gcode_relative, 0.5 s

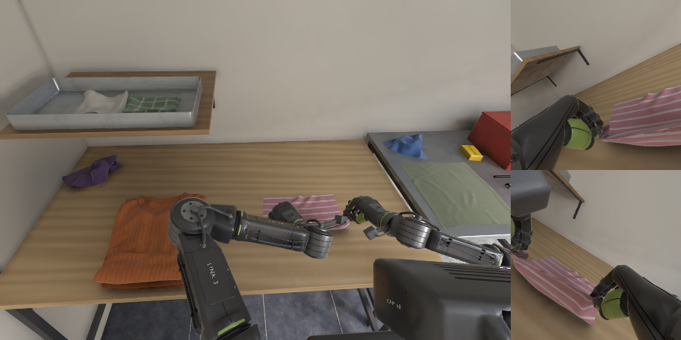R 503 -108 103, 36 26 -89, 90 15 41, 0, tips 9 48 121, 18 54 126, 3 57 126, -13 48 122, -27 50 109. L 499 100 101, 41 9 -91, -82 -40 -41, 0, tips 18 -47 122, 22 -59 127, 5 -52 124, -13 -48 122, -28 -50 109. Base. Camera -46 230 777, 76 -6 -65, -6 -100 1

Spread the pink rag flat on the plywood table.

T1 G91 G1 X-39.9 Y0.0 Z-42.0 A-3.2 B0.5 C-0.2 S0.0
T2 G91 G1 X-40.0 Y0.0 Z-42.4 A0.9 B1.9 C0.8 S0.0
